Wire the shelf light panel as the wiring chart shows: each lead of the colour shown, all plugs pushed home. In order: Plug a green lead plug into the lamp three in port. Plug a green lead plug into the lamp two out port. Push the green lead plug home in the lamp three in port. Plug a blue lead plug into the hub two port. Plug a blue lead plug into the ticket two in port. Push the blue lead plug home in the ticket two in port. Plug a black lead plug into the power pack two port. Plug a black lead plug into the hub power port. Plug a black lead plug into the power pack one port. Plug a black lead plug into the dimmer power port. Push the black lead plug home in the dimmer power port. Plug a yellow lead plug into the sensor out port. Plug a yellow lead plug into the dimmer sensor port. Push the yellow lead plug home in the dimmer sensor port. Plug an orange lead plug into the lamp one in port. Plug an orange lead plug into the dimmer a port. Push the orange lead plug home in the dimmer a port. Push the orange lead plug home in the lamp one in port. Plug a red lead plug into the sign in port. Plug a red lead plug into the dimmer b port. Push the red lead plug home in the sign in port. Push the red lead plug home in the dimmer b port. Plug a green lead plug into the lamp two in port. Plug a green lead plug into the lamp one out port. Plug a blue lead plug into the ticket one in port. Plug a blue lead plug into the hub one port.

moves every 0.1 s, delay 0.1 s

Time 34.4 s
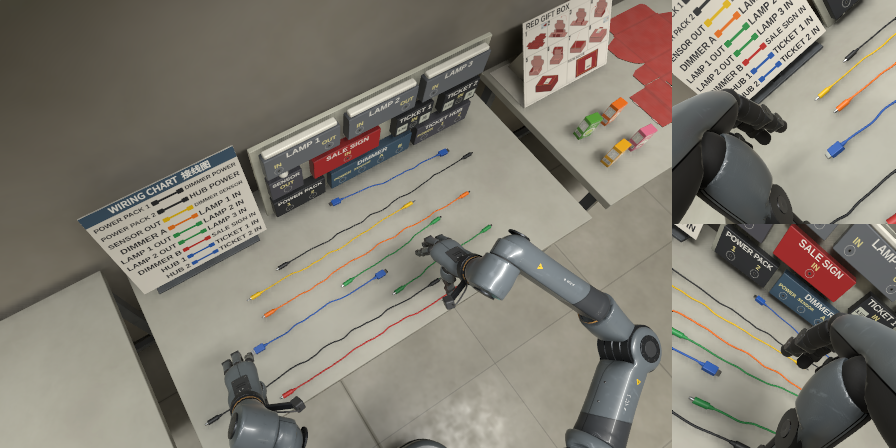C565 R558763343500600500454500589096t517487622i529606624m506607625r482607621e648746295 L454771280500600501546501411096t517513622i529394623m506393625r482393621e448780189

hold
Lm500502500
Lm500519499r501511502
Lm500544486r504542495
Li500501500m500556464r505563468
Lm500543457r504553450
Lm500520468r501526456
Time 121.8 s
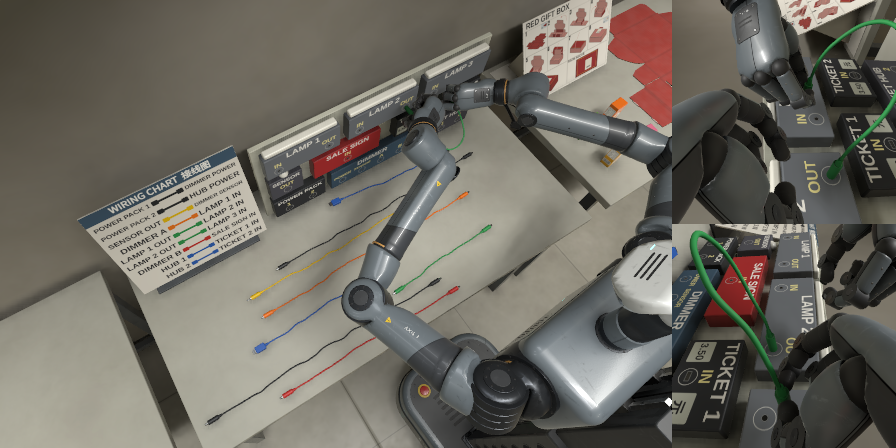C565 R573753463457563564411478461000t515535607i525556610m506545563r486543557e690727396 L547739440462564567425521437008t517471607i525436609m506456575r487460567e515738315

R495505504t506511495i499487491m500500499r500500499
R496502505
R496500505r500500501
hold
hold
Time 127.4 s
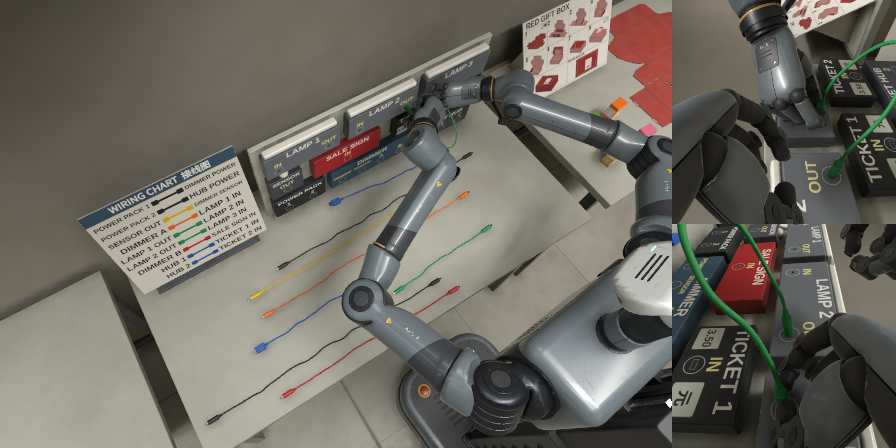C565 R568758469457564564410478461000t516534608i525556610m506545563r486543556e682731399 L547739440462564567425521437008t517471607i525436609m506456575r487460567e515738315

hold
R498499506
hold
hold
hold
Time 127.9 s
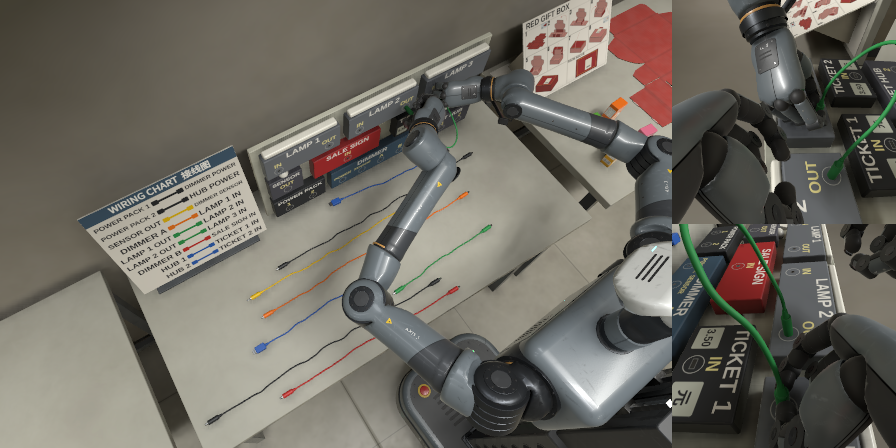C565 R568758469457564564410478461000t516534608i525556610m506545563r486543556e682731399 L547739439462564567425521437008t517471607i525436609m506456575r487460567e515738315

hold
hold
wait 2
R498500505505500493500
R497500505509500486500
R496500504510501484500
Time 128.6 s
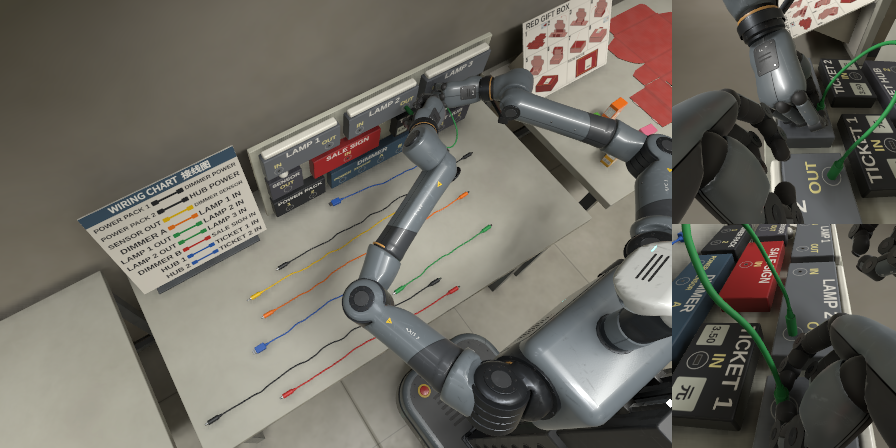C565 R568758469461564566409487460000t516534608i525556610m506545563r486543556e681730399 L547739439462564567425521437008t517471607i525436609m506456575r487460567e515738315

R496500504511501484500
R497500505511500484500
R497500505509500486500
R498500505502500498500
R500499505494500510500
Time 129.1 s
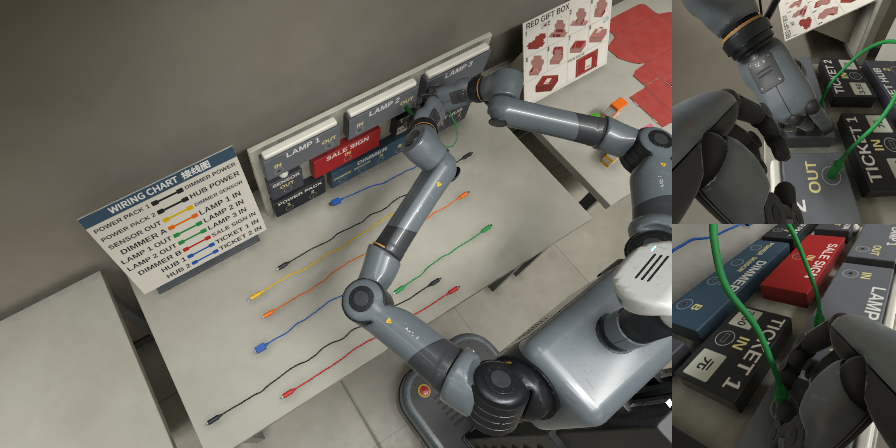C565 R568758470478560577410517461000t516534608i525556610m506545563r486543556e676727402 L547739440462564567425521437008t517471607i525436609m506456575r487460567e515738315

R501499504491500515500t507525484
R500499504490501516500
R500499504490501517500
R500499504490500517500
R501499504490500517500
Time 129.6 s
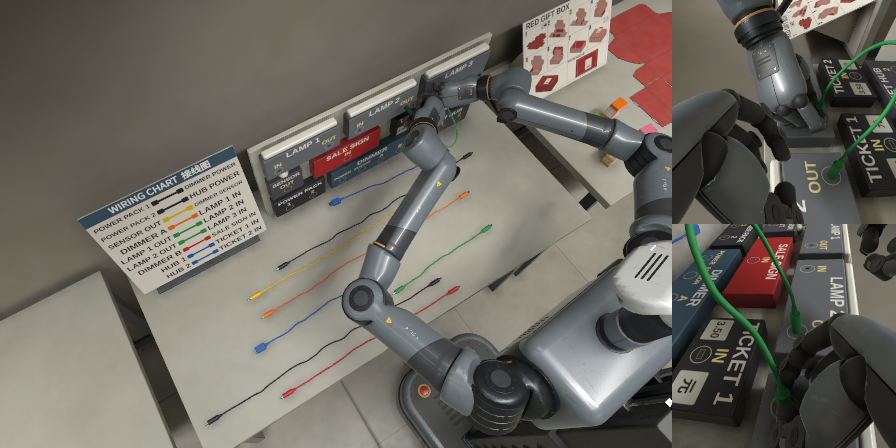C565 R568758470461564566409485461000t515535607i525556610m506545563r486543556e681730400 L547739440462564567425521437008t517471607i525436609m506456575r487460567e515738315

R501499504492500515500
R499499503499500503500
R498499502506500492500
R498499502505501492500e498487503
R499499503502501497500
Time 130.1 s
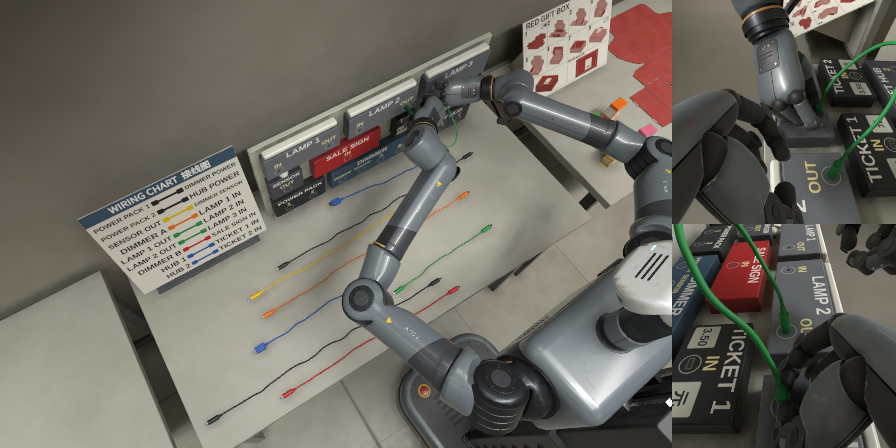C565 R568758470456563563411477461000t515535608i525556610m506545563r486543556e682732399 L547739440462564567425521437008t517471607i525436609m506456575r487460567e515738315

R500499503501500499500
hold
hold
R499499503
R498499504
Rt509525484
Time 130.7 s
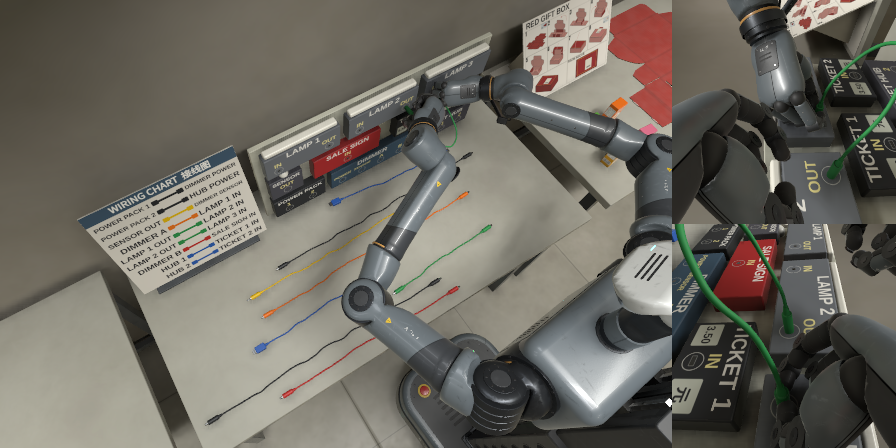C565 R568758470457564564410479461000t515535608i525556610m506545563r486543556e682730399 L547739440462564567425521437008t517471607i525436609m506456575r487460567e515738315

R498499505
R498499506
R498499506
hold
hold
R499499503
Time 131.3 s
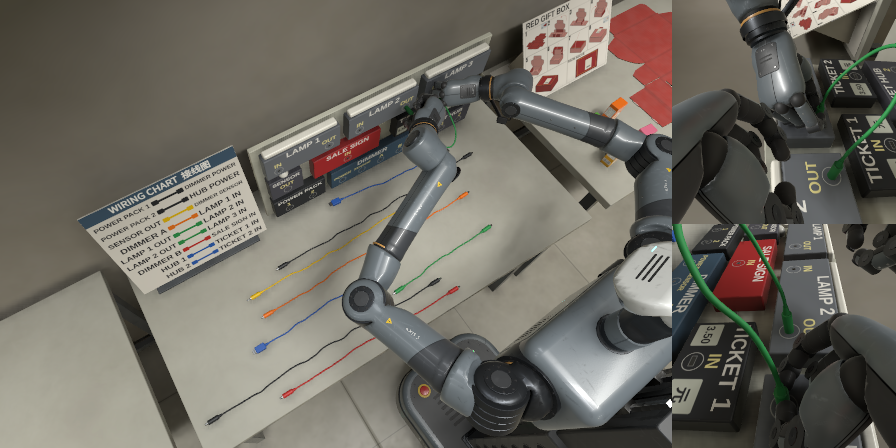C565 R568758470457564564410479461000t516535608i525556610m506545563r486543556e681730400 L547739439462564567425521437008t517471607i525436609m506456575r487460567e515738315

R501499499
R501499498
R501500497t508523485
Rt508520489i499481485m500501499r500500499
Rt507515492i499484489m500501498
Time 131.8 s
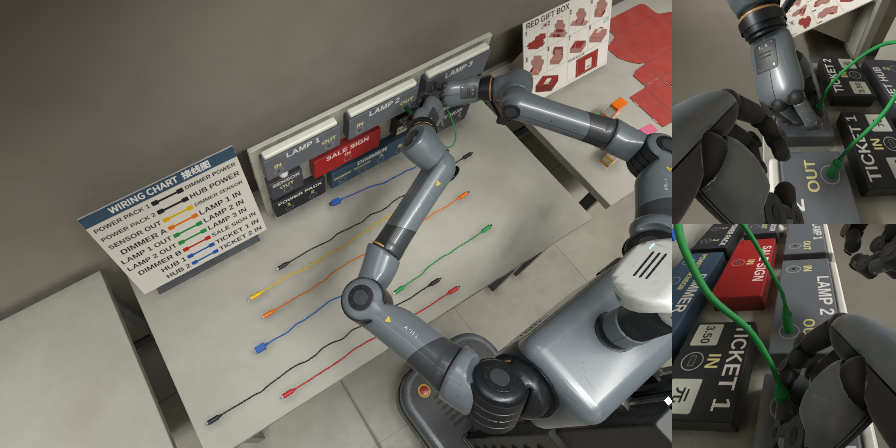C565 R568758470457563565410479461000t516535608i525556610m506545563r486543556e682730399 L547739440462564567425521437008t517471607i525436609m506456575r487460567e515738315

Rt507516491i499484488m500500499
Rt507519490i499482486
R501499498t507522487i499479483r500500501
R500499500t507524485i498477481m500500501
R499499502t508525484i499476479
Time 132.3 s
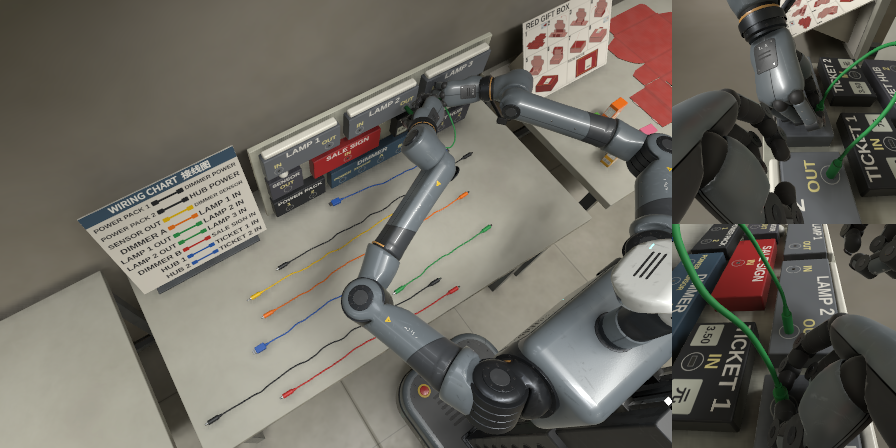C565 R568758470457564564410479461000t517535608i525556610m506545562r486543556e682730399 L547739440462564567425521437008t517471607i525436609m506456575r487460567e515738315

R498499504
hold
R499500505
R499500504
R500500502
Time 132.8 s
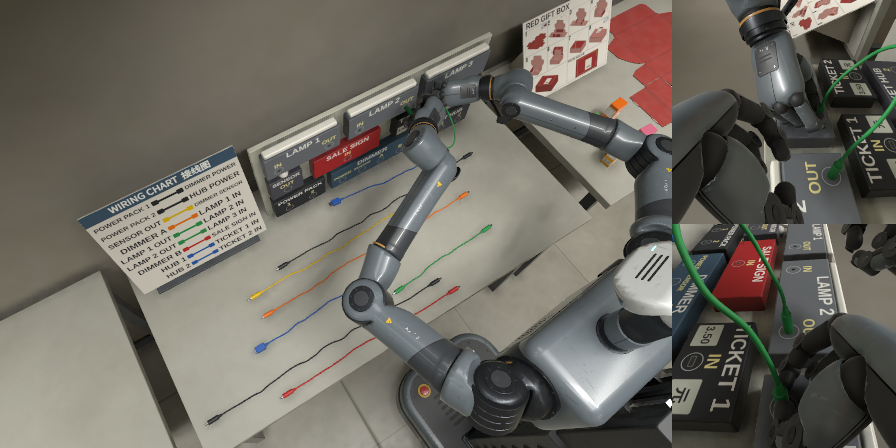C565 R568758470457564564410479461000t518534608i525556610m506545563r486543556e681730399 L547739440462564567425521437008t517471607i525436609m506456575r487460567e515738315

R500500501t505520489i499481486
R500500500t502507497i500493496
Rt500499500i500501500
Rt500498500
Rt500498500i500502500
Rt500498500i500503500
Rt501494500i501507499m500499502r500499502
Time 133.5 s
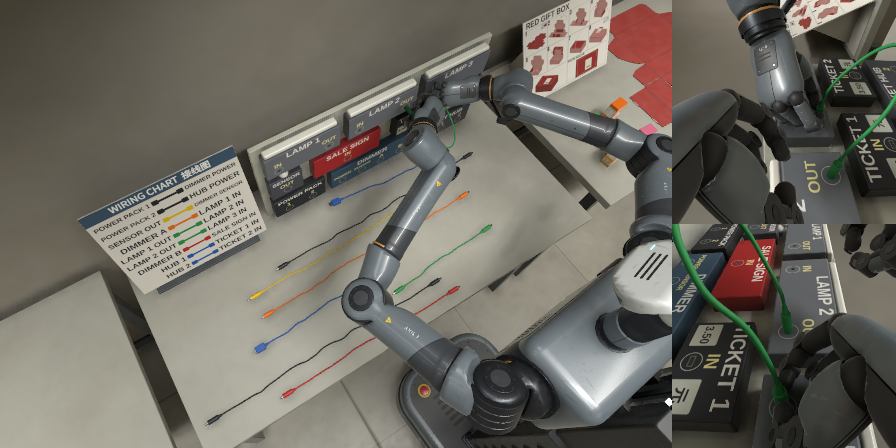C565 R567758470457563564410479461003t517532608i525557610m506545563r486543556e682730399 L547739440462564567425521437008t517471607i525436609m506456575r487460567e515738315

Rt500493501i501507499m500499505r500498505
Rt500496499m500500506r500497506
Rt499500499i500501500m500500506r500498507
R501498499t500502499m500500506r500499505
R507490494m500499505r500500504
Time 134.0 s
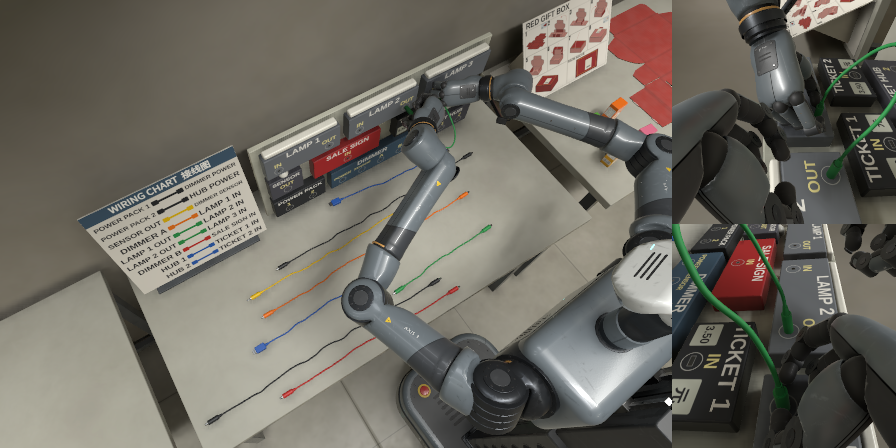C565 R567758470457563564410479461011t517527608i526565609m506545569r487540563e682730399 L547739440462564567425521437008t517471607i525436609m506456575r487460567e515738315

R514481488
R518478486m500500502
R518481488
R511489493
hold
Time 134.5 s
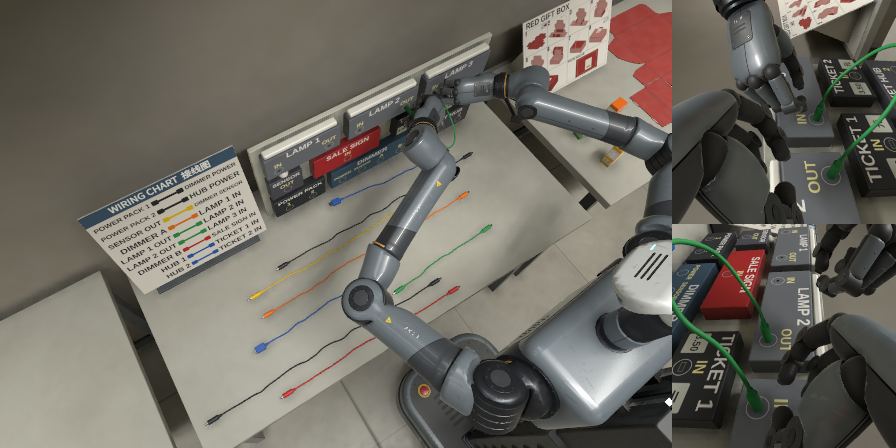C565 R575749465457563565410479461009t517528607i525564609m506544575r487540566e690724396 L547739440462564567425521437008t517471607i525436609m506456575r487460567e515738315

hold
hold
hold
hold
R501499500
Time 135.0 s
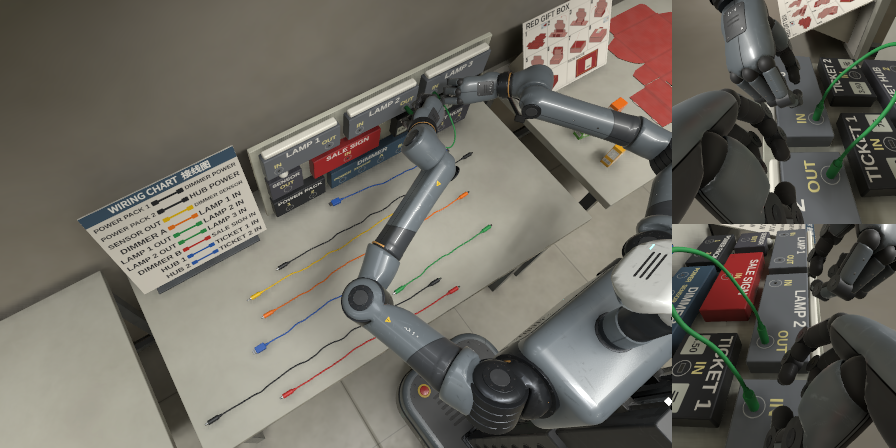C565 R575748464457563564410479461009t517528607i525564609m506544575r487540566e691724396 L547739440462564567425521437008t517471607i525436609m506456575r487460567e515738315

hold
hold
R500500499
hold
hold
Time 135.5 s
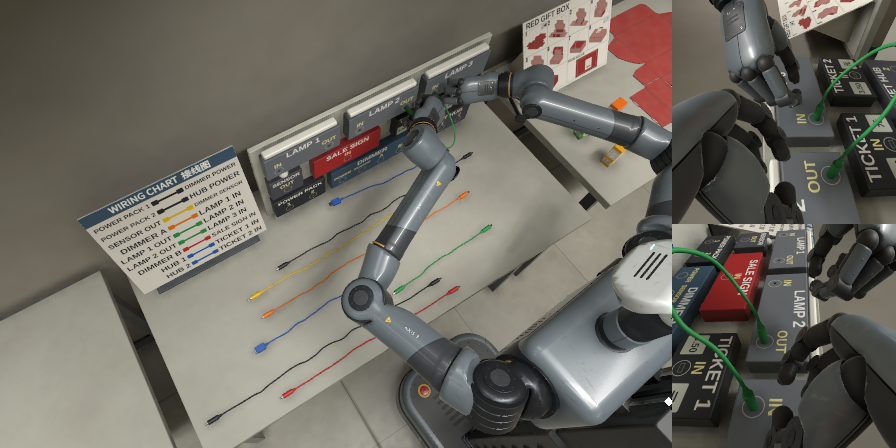C565 R575748464457563564410479461009t517528607i525564609m506544575r487540566e691724396 L547739440462564567425521437008t517471607i525436609m506456575r487460567e515738315

Re501491500
Re500481501
Re499476501 Le499498500
Re497476501
R500500500e497477500
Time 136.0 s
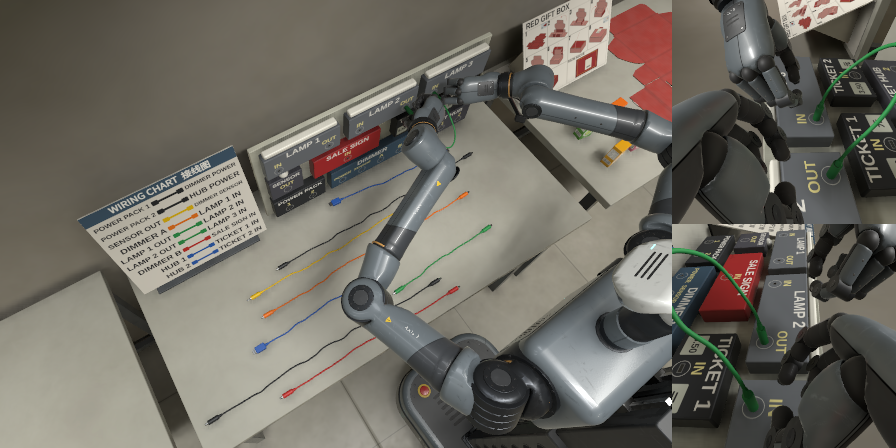C565 R575748464457563564410479461009t517528607i525564609m506544575r487540566e691717396 L547739440462564567425521437008t517471607i525436609m506456575r487460567e515737315

Re498479499
Re496482500
Re497484499
Re496483499
Re495483499
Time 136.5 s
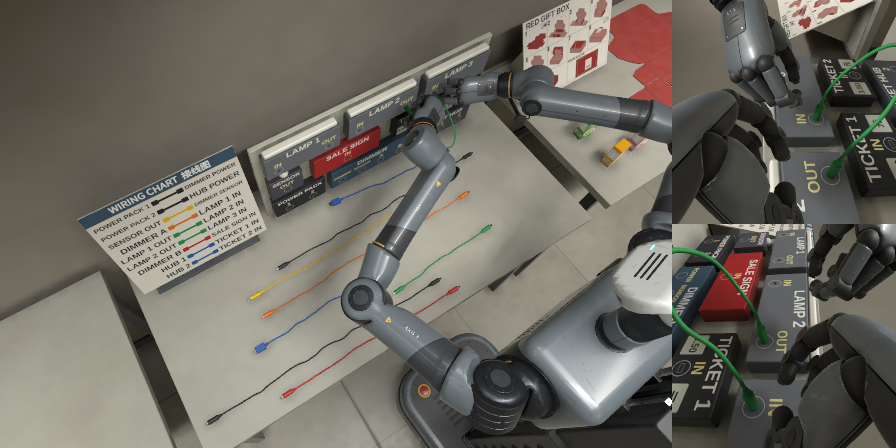C565 R575748464457563564410478461009t517528607i525564609m506544575r487540566e690706396 L547739440462564567425521437008t517471607i525436609m506456575r487460567e514737315

Re495485499
hold
hold
hold
hold
Re502508501
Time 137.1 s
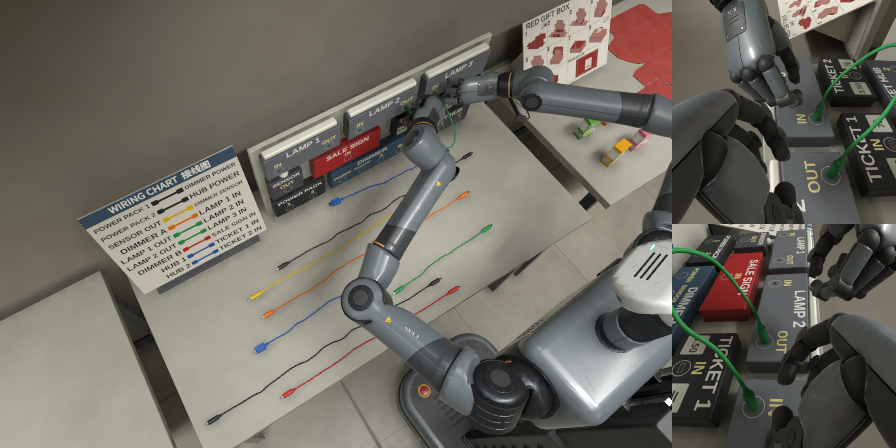C565 R575748464457563564410478461009t517528607i525564609m506544575r487540566e688700395 L547739440462564567425521437008t517471607i525436609m506456575r487460567e514737315

Re504513501
Re504514501
Re504516501
Re504518501
Re503518501
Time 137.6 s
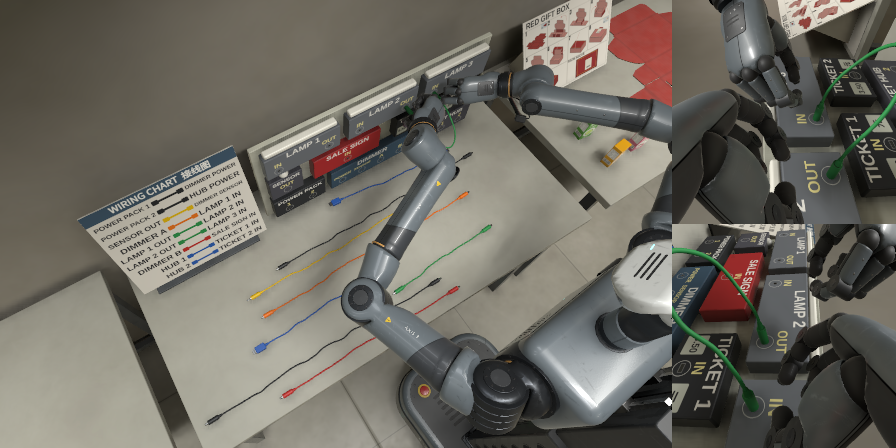C565 R575748464457563564410478461009t517528607i525564609m506544575r487540566e690706396 L547739440462564567425521437008t517471607i525436609m506456575r487460567e514737315

Re502517501
Re503519500
R501500500t500498500i500502500e503522500 L500500499t500502500i500498500
R509503504500504500500t500495500i501505500e507516497 L498506492500497500500t500507501i501493500
R518506509500510500500e511504494 L496514484501494500500
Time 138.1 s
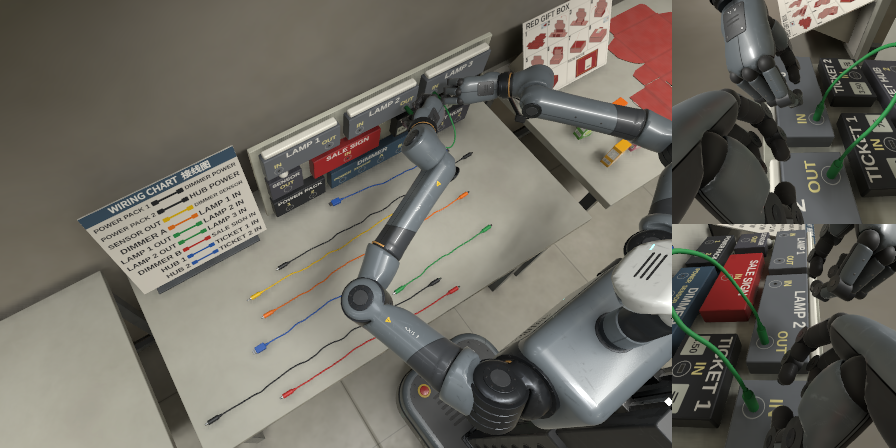C565 R575748464457564564410479461010t517528607i526564609m506544575r487540566e691717396 L547739440462564567425521437009t517472607i526436609m506456575r487460567e514737314

R524511509500513500500e515505491 L492521480501492500500t500505500e497513491
R525516507501515501500e516520489 L489523480501491501500e500525484
R525522506501516501500e514537488 L486526482501490501500
R524526506501517500500e510546487 L484529486500489500500
R524527506501519500500e507547485 L481528488500488501500
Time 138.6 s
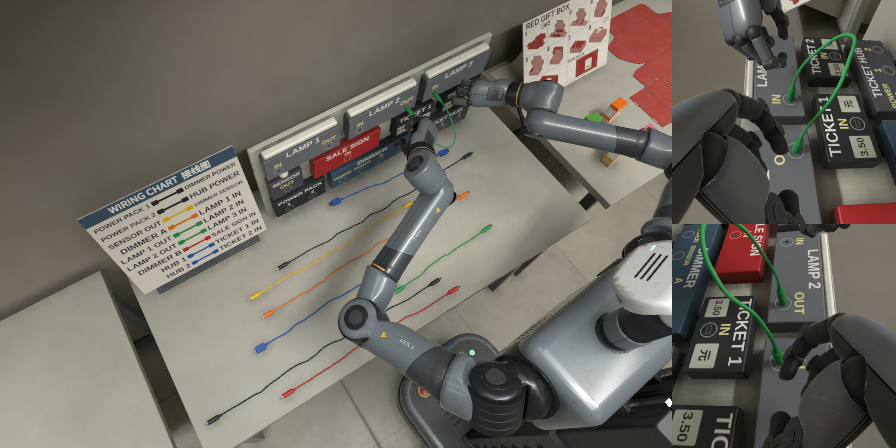C565 R588756469474563573404478484016t517524607i526569609m506544575r487540566e699727391 L542750430452563561435522427019t517478608i526429609m506456575r487460567e513749306

R522529504502519500500e501550484 L480528489501489501500
R519530502502519500500 L479528491501489501500
R517530501501519500500 L478528492501489501500
R514531501501519500500 L477528494500489501500
R511531500502518499500 L476528495500488501500
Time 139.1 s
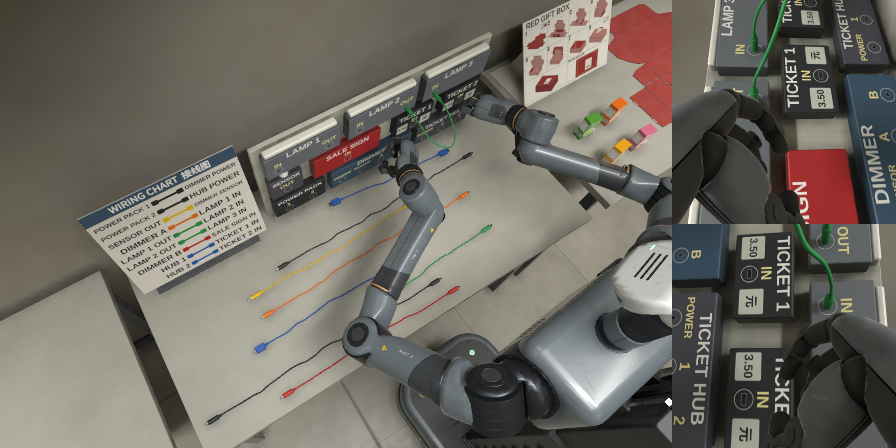C565 R601772471501562578404478518016t517524607i526569609m506544575r487540566e699752382 L530766424439562550452522415019t517478608i526429609m506456575r487460567e516760299

R508531498502518499500 L476528495501488501500
R505531497501519499500 L476528495501489501500
R500529496501518499500 L476528496500489501500
R496527496501518499500 L476528497500489501500
R492527495501518499500 L476528497501489501500
